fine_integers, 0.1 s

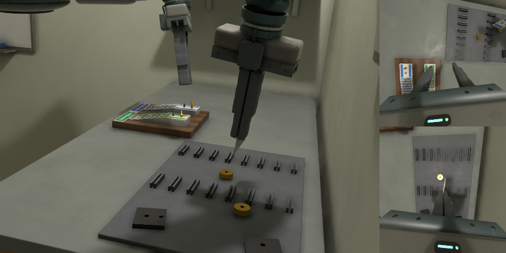R 607 -510 126, -1 18 -98, 73 -67 -13, 2. L 621 -183 145, 8 -25 -96, -41 -89 20, 63. Base. Camera 292 -1109 338, 33 89 -30, 94 -33 6
60717,-50984,12592,-27228,-11947,-869,166,62063,-18254,14456,28406,-5912,1910,6256,0,0,0

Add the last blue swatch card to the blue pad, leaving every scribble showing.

60175,-44986,14016,-25967,-8971,-1704,0,61501,-21962,19463,26612,-3213,3172,6256,-5,-15,-2
